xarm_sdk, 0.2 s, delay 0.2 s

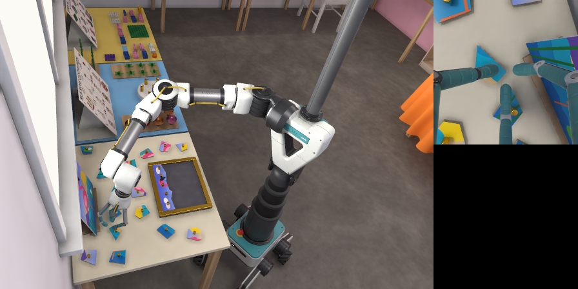R 693 -343 57, 24 -11 -96, 6 -99 13, 22, tips 0 -17 200, 15 8 200, -15 9 200. Base. Camera 1061 311 1328, -58 -39 -72, -67 72 16
arm.set_servo_cartesian([692.7, -342.7, 57.2, 172.3, -13.4, 5.3])
arm.set_gripper_position(105)
arm.move_thumb(0.0, -17.2, 199.8)
arm.move_index(15.0, 8.5, 199.8)
arm.move_middle(-15.0, 8.7, 199.8)
base.move(0.0, 0.0, 0.0)

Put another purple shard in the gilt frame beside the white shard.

arm.set_servo_cartesian([801.1, -305.5, 51.8, 171.1, -15.7, 12.1])
arm.move_thumb(0.0, -17.1, 200.0)
arm.move_index(15.2, 8.5, 199.7)
arm.move_middle(-15.0, 8.8, 199.7)
base.move(0.0, 0.1, 0.0)
